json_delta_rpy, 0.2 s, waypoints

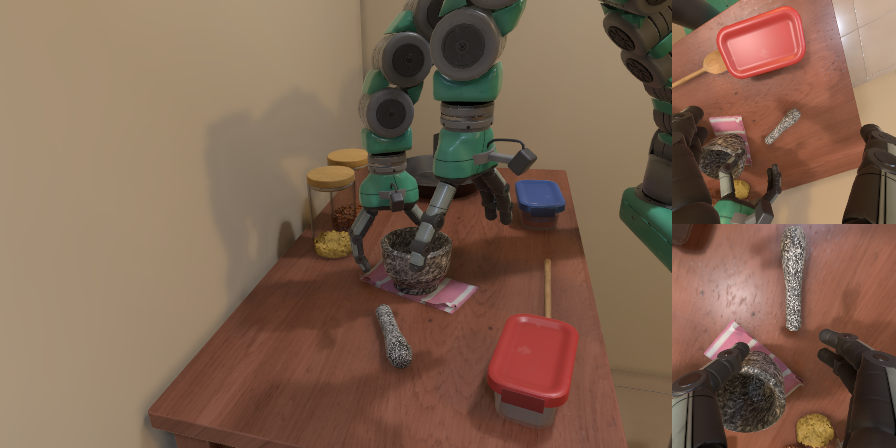R 625 42 115, -3 9 -100, 97 24 0, 75, tips 0 -47 146, 12 45 146, -12 45 147. L 532 196 222, 0 0 -100, 64 77 0, 126, tips 0 89 137, 12 -88 138, -12 -88 138. Camera 607 798 520, 13 -90 -41, -99 -11 -6

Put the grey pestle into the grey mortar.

{"right": {"position": {"x": 7.3, "y": 32.8, "z": -33.6}, "rotation": {"roll": 0.4, "pitch": -0.4, "yaw": -0.1}, "grip": 0.60, "thumb": {"thumb_x": 0.0, "thumb_y": 0.6, "thumb_z": 0.2}, "index": {"index_x": 0.0, "index_y": 0.3, "index_z": 0.0}, "middle": {"middle_x": 0.0, "middle_y": 0.6, "middle_z": -0.2}}, "left": {"position": {"x": 0.0, "y": -0.1, "z": 0.0}, "rotation": {"roll": -0.2, "pitch": 0.0, "yaw": -0.1}, "thumb": {"thumb_x": 0.0, "thumb_y": 0.1, "thumb_z": -0.3}, "index": {"index_x": 0.0, "index_y": -0.2, "index_z": 0.4}, "middle": {"middle_x": 0.0, "middle_y": -0.3, "middle_z": 0.4}}}
